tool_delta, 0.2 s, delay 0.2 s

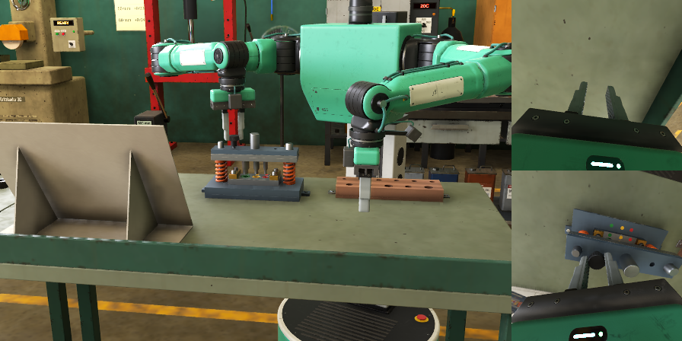R -63 316 1486, 0 100 0, 98 0 22, 26. L 215 379 1106, 0 100 0, -18 0 -98, 32. Base. Camera 474, 0 27 96, 100 2 0

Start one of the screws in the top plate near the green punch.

R500500504500500591474 L500500500500500500500 B500500500
